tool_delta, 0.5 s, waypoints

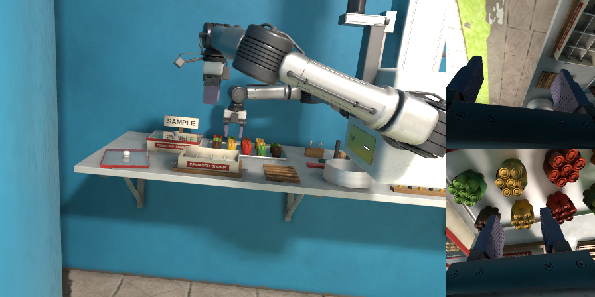R 71 320 1546, 0 100 1, 100 0 -6, 51. L -24 120 1070, 0 100 0, 4 0 100, 94. Base. Camera 407, 2 24 97, 100 -8 0

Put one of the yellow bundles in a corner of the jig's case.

R479498506500499499500 L500500500 B500500500
